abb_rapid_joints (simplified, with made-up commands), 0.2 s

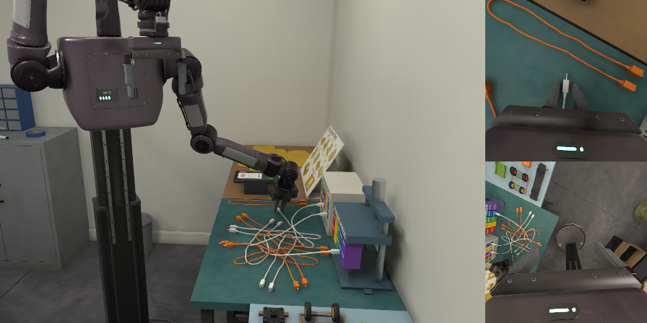R joints 161 -5 -137 92 -26 69 -162, 442 37 591, 0 0 -100, 0 -100 0, 110. L joints -18 16 60 65 -3 -79 116, 38 643 19, -41 5 -91, 13 99 0, 24. Torso joints 921. Base. Camera 1366 -211 706, -85 44 -29, 45 89 0
T_ROB_R: MoveAbsJ [161.5,-5.0,-136.6,91.9,-26.3,69.2,-161.9], v10, fine, tool0;
T_ROB_R: g_MoveTo 110.0;
T_ROB_L: MoveAbsJ [-17.7,15.7,59.5,64.8,-3.1,-79.0,115.6], v10, fine, tool0;
T_ROB_L: g_MoveTo 23.8;
Set_torso [921.5];
Set_base [0.0,0.0,0.0];

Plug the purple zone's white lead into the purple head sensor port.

T_ROB_L: MoveAbsJ [-17.6,15.8,59.5,64.0,-3.0,-78.2,115.5], v20, fine, tool0;
Set_base [0.0,0.1,0.0];
